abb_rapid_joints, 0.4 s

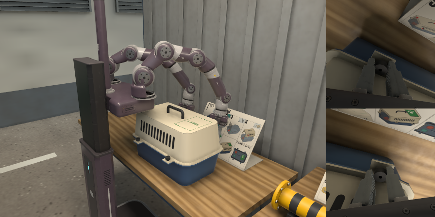R joints 29 42 48 60 -9 41 132, 393 -399 168, -21 0 -98, 44 -89 -9, 24. L joints -41 62 24 56 11 48 -129, 387 -139 165, -21 0 -98, 30 -95 -7, 24. Torso joints 878. Base. Camera -601 -1227 780, 57 75 -33, 80 -61 0
T_ROB_R: MoveAbsJ [28.8,42.1,48.1,59.6,-9.1,40.9,131.8], vmax, fine, tool0;
T_ROB_R: g_MoveTo 24.2;
T_ROB_L: MoveAbsJ [-41.3,61.5,23.9,56.4,10.7,47.8,-128.9], vmax, fine, tool0;
T_ROB_L: g_MoveTo 24.3;
Set_torso [878.1];
Set_base [0.0,0.0,0.0];

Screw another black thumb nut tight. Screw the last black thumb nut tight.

T_ROB_R: MoveAbsJ [28.6,42.0,48.7,59.0,-9.6,41.2,159.0], vmax, fine, tool0;
T_ROB_R: g_MoveTo 38.9;
T_ROB_L: MoveAbsJ [-41.2,61.0,24.9,55.9,10.6,47.7,-155.4], vmax, fine, tool0;
T_ROB_L: g_MoveTo 39.0;
Set_base [0.0,-0.1,0.0];
